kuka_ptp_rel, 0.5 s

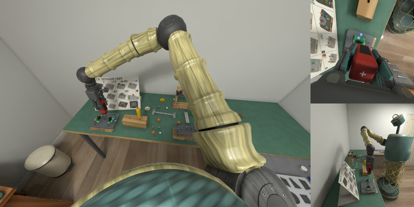R joints 118 11 56 92 -60 -64 7, 745 96 215, -1 0 -100, -85 53 1, 42. Torso joints 673. Base. Head -24 44. Camera 125 -34 725, 66 -30 -69, -41 -91 0

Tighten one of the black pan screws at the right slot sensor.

PTP_REL {A1 -0.34, A2 -0.20, A3 -0.34, A4 -0.12, A5 -0.14, A6 0.44, A7 -0.01}
GRIP(31.6)
